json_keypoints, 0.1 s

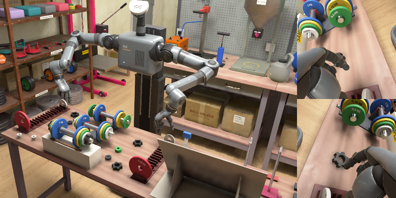R 433 -352 103, -5 -20 -98, 30 93 -21, 54, tips 17 -2 124, 28 94 125, 6 43 75, -13 40 67. L 413 395 106, -4 20 -98, -36 91 20, 53, tips 17 1 124, 28 -94 125, 6 -44 75, -13 -40 67. Base. Camera 1702 997 972, -79 -44 -43, -50 86 5
{"right": {"points": [437.9, -327.4, 220.3, 421.3, -386.2, 110.6, 443.8, -317.6, 95.3], "thumb": [16.7, -1.7, 123.8], "index": [27.9, 94.0, 125.1], "middle": [5.6, 43.4, 75.0], "ring": [-13.1, 40.3, 66.8]}, "left": {"points": [418.5, 371.0, 224.0, 400.3, 428.0, 113.8, 426.3, 361.2, 99.2], "thumb": [17.0, 0.9, 123.8], "index": [27.9, -93.9, 124.9], "middle": [5.6, -43.7, 74.7], "ring": [-13.1, -40.5, 66.6]}, "base": [0.0, 0.0, 0.000]}

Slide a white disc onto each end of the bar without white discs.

{"right": {"points": [425.3, -350.1, 213.2, 416.0, -410.8, 103.6, 428.6, -339.6, 88.1], "thumb": [16.7, -1.6, 123.9], "index": [27.3, 94.2, 125.1], "middle": [5.6, 43.4, 75.1], "ring": [-13.3, 40.3, 66.9]}, "left": {"points": [406.0, 393.3, 217.9, 395.4, 452.6, 107.8, 411.2, 382.4, 93.0], "thumb": [17.1, 1.1, 123.7], "index": [28.0, -94.0, 124.9], "middle": [5.6, -43.7, 74.8], "ring": [-13.2, -40.7, 66.4]}}
